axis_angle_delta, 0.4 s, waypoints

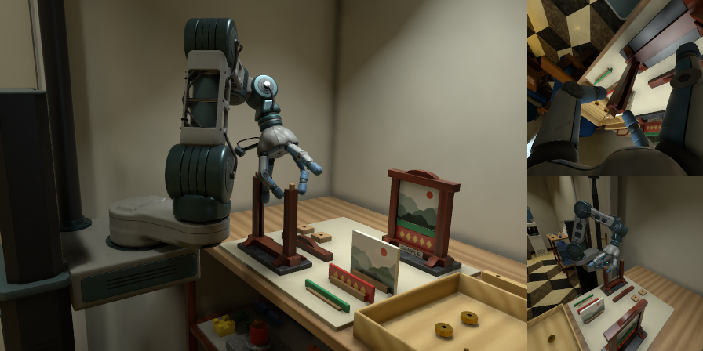R 397 -80 213, 1 -50 -87, 100 1 1, 44, tips 0 -32 157, 119 0 142, 0 32 157, -118 0 143. Camera -208 -904 482, 53 82 -22, 84 -54 1

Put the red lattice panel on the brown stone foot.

position: 0.0 0.0 4.8; rotation: 1.00 0.06 0.01 8.6; gripper: 4.4; thumb: 0.0 0.0 0.0; index: 0.4 0.0 -0.3; middle: 0.0 -0.1 0.0; ring: -0.5 0.0 -0.4
